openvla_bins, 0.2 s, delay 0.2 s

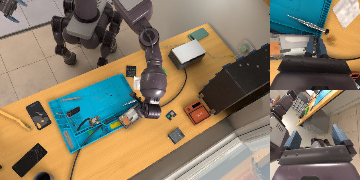R -644 -431 1158, 82 57 2, -55 80 23, 94. L 27 88 1127, -29 -6 95, 80 -55 21, 13. Camera 1077, 13 -43 -89

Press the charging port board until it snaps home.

128 128 128 128 128 128 255 128 127 126 128 128 128 30
